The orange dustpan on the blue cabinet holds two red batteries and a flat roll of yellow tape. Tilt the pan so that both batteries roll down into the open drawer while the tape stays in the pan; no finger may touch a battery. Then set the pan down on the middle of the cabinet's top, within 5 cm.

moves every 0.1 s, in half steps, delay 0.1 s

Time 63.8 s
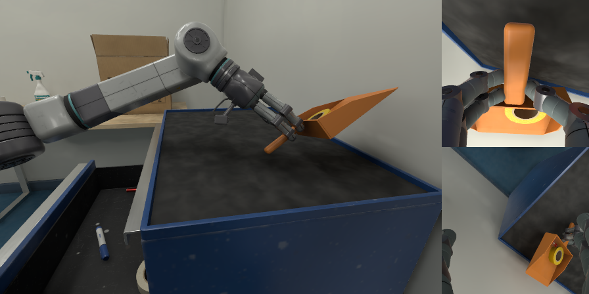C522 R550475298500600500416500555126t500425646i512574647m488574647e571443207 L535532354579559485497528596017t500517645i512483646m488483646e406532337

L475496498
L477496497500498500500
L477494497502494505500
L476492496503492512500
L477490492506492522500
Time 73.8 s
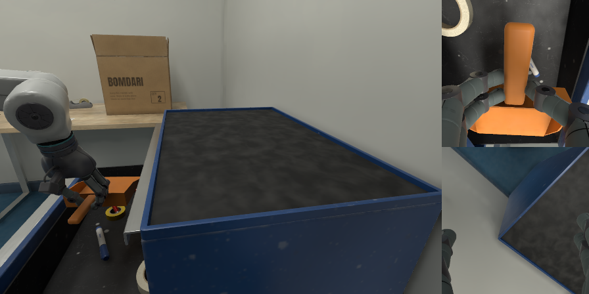C522 R549475298500600500416500555126t500425646i512574647m488574647e571443208 L426570354499597525400501494017t500517645i512483646m488483646e340502303

L499388497
L501390498
L503388499
L513394501499502502500
L524408504499506502500
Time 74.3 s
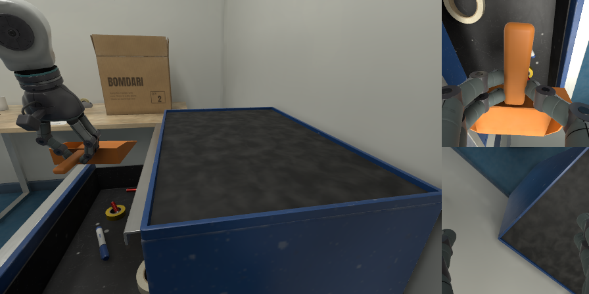C522 R549475298500600500416500555126t500425646i512574647m488574647e571443208 L426544355499597525400501494017t500517645i512483646m488483646e341502303

L544432513500514500500
L564452519500520500500e561528571
L581476525502526501500e573522572
L592488530502530501500e580524571
L595498531502532501500
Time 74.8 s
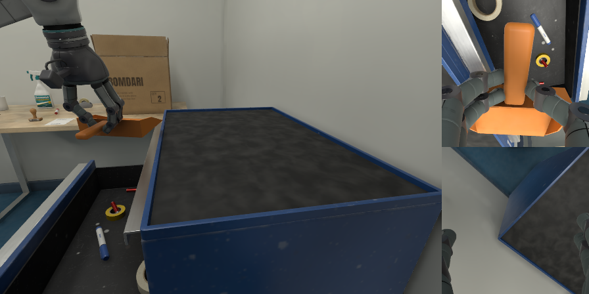C522 R549475298500600500416500555126t500425646i512574647m488574647e571443208 L442531360503597524401501511017t500517645i512483646m488483646e354508319

L597500532502532501500
L600496536501532498500
L602496536501532498500
L602496536503534499500
L600496536503532499500
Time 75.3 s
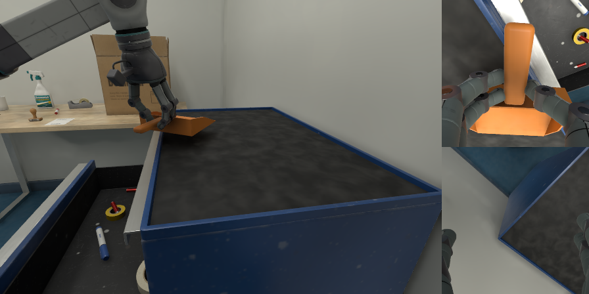C522 R549475298500600500416500555126t500425646i512574647m488574647e571443208 L468532370510597522408501539017t500517645i512483646m488483646e377513333

L601500538500532500500
L599504539500532500500
L593512537500530500500
L588516534500528500500
L573520528500522500500
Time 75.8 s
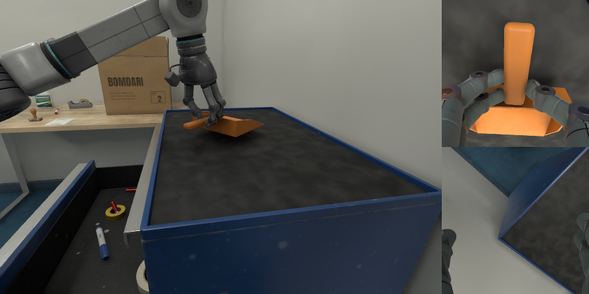C522 R550475298500600500416500555126t500425646i512574647m488574647e571443208 L494534380515597517423501564017t500517645i512483646m488483646e402513340

L560518522500518500500
L543518517499514502500
L526516510499508502500
L512510503500504500500
L504504500
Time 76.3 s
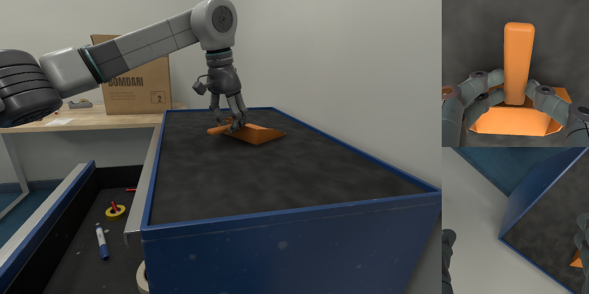C522 R550475298500600500416500555126t500425646i512574647m488574647e571443207 L507539385515598513432501573017t500517645i512483646m488483646e416512340

L498500499
hold
hold
hold
hold
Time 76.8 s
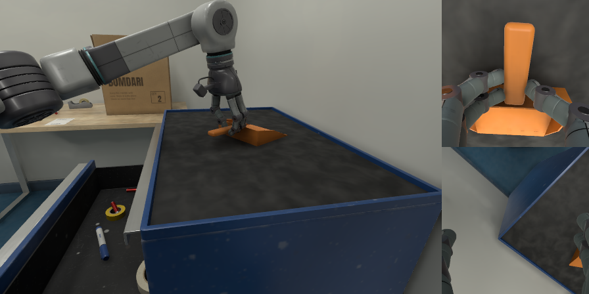C522 R550475298500600500416500555126t500425646i512574647m488574647e571443207 L507540386516598514432501574017t500517645i512483646m488483646e416513340

hold
L500498496
hold
hold
hold
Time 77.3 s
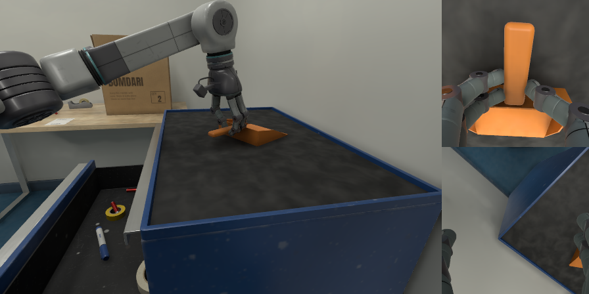C522 R550475298500600500416500555126t500425646i512574647m488574647e571443207 L507540386516598514432501574017t500517645i512483646m488483646e416513340

L497498497t500483493i500514495m500515494
L495498496t500500501i500501500m500501500
Lt500501500i500499500m500499500
Lt500501500i500499500m500498500
Lt500501499i500498500m500498500
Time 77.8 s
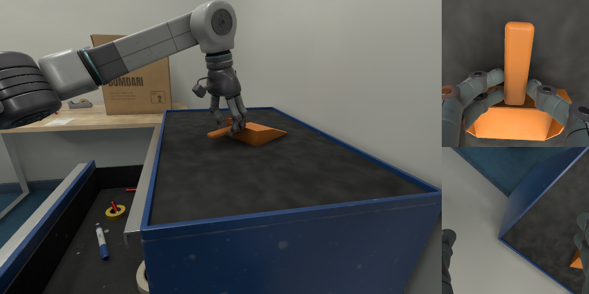C522 R550475298500600500416500555126t500425646i512574647m488574647e571443207 L506540385516598514432501574022t500520646i512481647m488481647e416513340

L499494497t500502499i500498499m500498499
L500484496t500509500i500491500m500492500
L500472496t500515500i500487500m500487500
L501460498t500518500i500483500m500483500
L499452497t500518500i500481500m500481500
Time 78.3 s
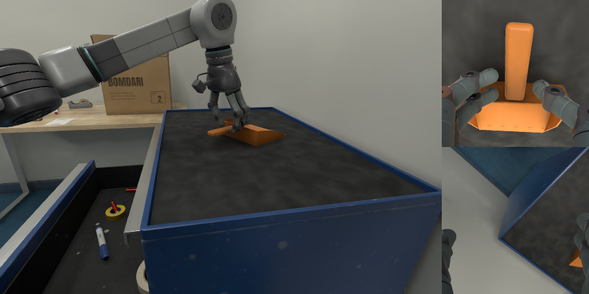C522 R550475298500600500416500555126t500425646i512574647m488574647e571443207 L506537385516598514432501574042t500530645i512471647m488471646e416512340

L489448500t500517500i500482500m500482500
L477450503
L456458507499506502500
L437470509501512503500
L419484515501520503500
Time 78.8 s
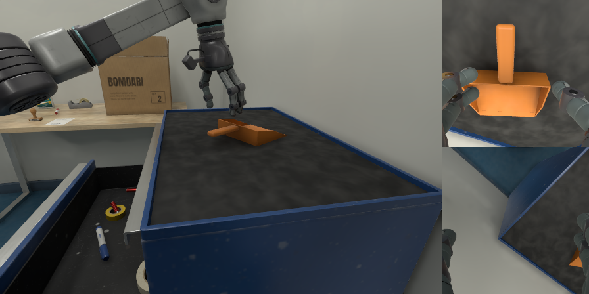C522 R550475298500600500416500555126t500425646i512574647m488574647e571443207 L498525387516598513435500576081t500550645i512451647m488452646e412506341

L407492518500528504500
L400496519500534504500
L397496520500536504500
L395498519499536506500
L395498519501538507500
